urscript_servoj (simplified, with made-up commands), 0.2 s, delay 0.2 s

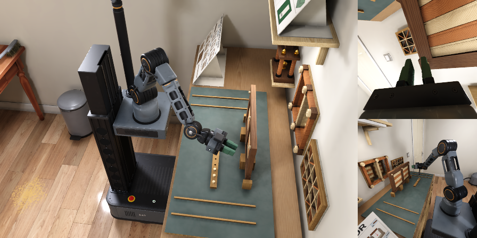R joints 46 22 112 -49 -39 -138, 526 -349 230, 93 -28 -24, 31 94 14, 19. Torso joints 502. Base. Camera 459 -1241 1322, -12 69 -72, 99 14 -3
servoj([0.7962, 0.3802, 1.9600, -0.8477, -0.6824, -2.4048])
rq_move(203)
set_torso([0.502])
set_base([0.000, 0.000, 0.0000])

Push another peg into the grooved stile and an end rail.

servoj([0.6912, 0.3122, 1.9947, -0.5732, -0.1529, -2.3526])
rq_move(195)
set_base([0.000, 0.000, -0.0001])
